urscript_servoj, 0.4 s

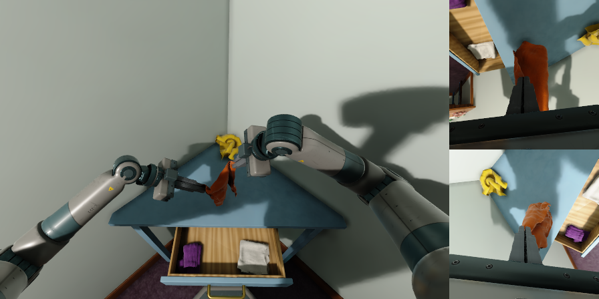R joints 50 27 -56 134 -132 101 -14, 512 -39 1092, 37 32 -87, -92 -3 -40, 2. L joints 19 40 -35 118 -104 64 -47, 484 81 982, 11 -77 -62, 99 6 11, 2. Torso joints 874. Base. Head 0 49. Camera 133 1 1596, 66 0 -75, 0 -100 0
servoj([0.8719, 0.4782, -0.9748, 2.3370, -2.3008, 1.7658, -0.2472]) # right
rq_move(251) # right
servoj([0.3296, 0.7002, -0.6118, 2.0675, -1.8196, 1.1095, -0.8153]) # left
rq_move(251) # left
set_torso([0.874])
set_base([0.000, 0.000, 0.0000])
set_head([-0.0002, 0.8480])

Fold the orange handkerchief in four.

servoj([0.8163, 0.5912, -0.9215, 2.3328, -2.2305, 1.6835, -0.2911]) # right
rq_move(255) # right
servoj([0.5687, 0.6666, -0.7265, 2.2183, -2.0686, 1.4256, -0.5331]) # left
rq_move(249) # left
set_base([0.000, 0.000, -0.0003])
